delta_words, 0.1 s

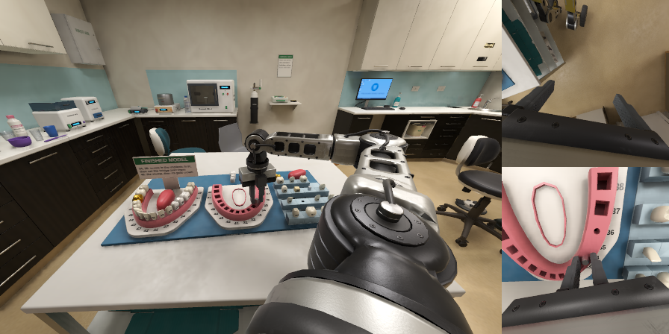R 20 370 461, 0 100 0, 95 0 30, 20. L -444 46 -166, 0 100 0, -53 0 -85, 110. Base. Head -58 28. Camera 1286, 0 47 88, 100 0 0

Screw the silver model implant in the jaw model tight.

R right 0 ccw 29 L right 0 B500500500 E500500
